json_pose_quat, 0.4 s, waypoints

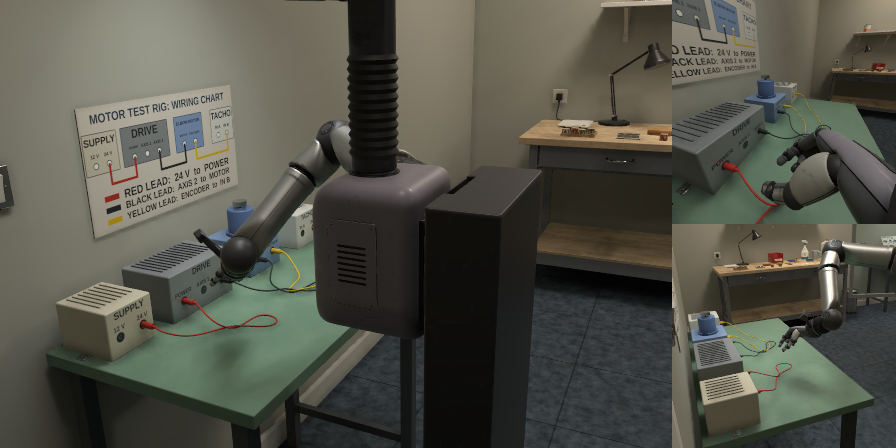R 537 -247 141, 74 -2 -67, -3 -100 0, 14, tips 12 21 105, 13 58 105, 6 37 62, -9 34 56. Base. Camera -299 756 660, 45 -84 -30, -88 -47 -3
{"arm": {"position": [0.537, -0.247, 0.141], "rotation": [0.006, 0.914, -0.012, 0.406], "gripper": 0.014, "thumb": [0.012, 0.021, 0.105], "index": [0.013, 0.058, 0.105], "middle": [0.006, 0.037, 0.062], "ring": [-0.009, 0.034, 0.056]}, "base": [0.000, 0.000, 0.000]}

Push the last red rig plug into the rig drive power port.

{"done": true}
